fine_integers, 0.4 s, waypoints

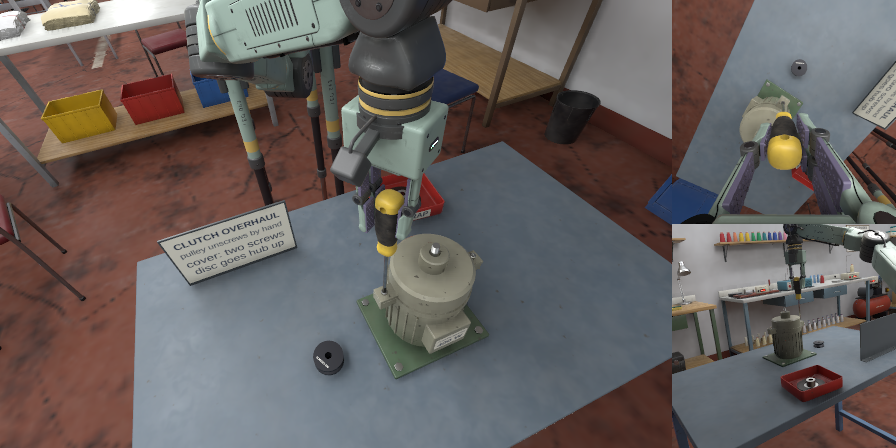R 823 3 329, 0 0 -100, -82 -58 0, 31. Base. Camera 1074 -124 628, -66 16 -74, 32 95 -8
82342,254,32944,-27901,14409,-51,3104,0,0,0

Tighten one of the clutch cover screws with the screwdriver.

82567,498,32638,-18530,25364,-47,2174,-2,-5,-1
